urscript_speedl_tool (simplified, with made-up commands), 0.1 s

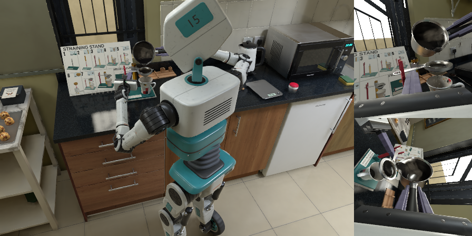R -98 668 1510, -84 31 44, -9 -89 45, 26. L -266 780 1439, 6 -1 100, 100 0 -6, 0. Base. Camera 1850, 2 62 79, 100 -3 0

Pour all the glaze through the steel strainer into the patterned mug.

right: speedl(in_tool([0.000, 0.000, 0.000, 0.00, 0.00, 0.00]), a=5)
right: rq_move(253)
left: speedl(in_tool([0.014, 0.006, 0.009, 0.00, 0.46, 0.00]), a=5)
left: rq_move(255)
set_base([0.000, 0.000, 0.00])
